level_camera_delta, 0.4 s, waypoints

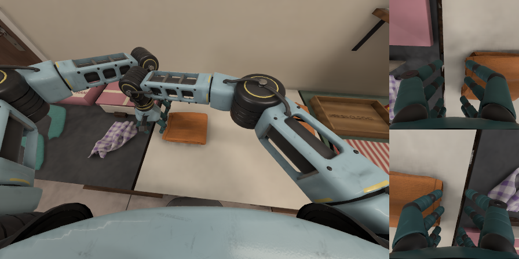R -167 451 299, -4 100 0, -100 -4 -4, 40, tips 18 -28 131, 19 28 131, -19 28 131, -19 -28 131. L -157 450 400, 0 100 0, 100 0 -8, 40, tips 19 28 131, 19 -28 131, -19 -28 131, -19 28 131. Base. Head 0 57. Camera 513, 0 84 54, 100 0 0

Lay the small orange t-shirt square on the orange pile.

R526478495500496496499i500500500m500500500r500500500 L527477501500500500501i500500500m500500500r500500500 B500500500
